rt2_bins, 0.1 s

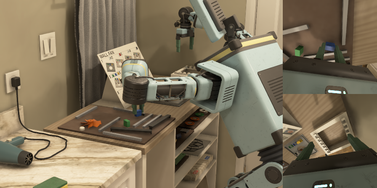R 659 -314 214, 0 0 -100, 0 -100 0, 110. L 409 336 46, -1 -1 -100, -12 -99 1, 29. Base. Camera -960 1743 706, 66 -69 -28, -72 -69 0

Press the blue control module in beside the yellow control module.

0 128 128 128 128 128 128 0 134 116 132 128 128 131 252 128 128 128
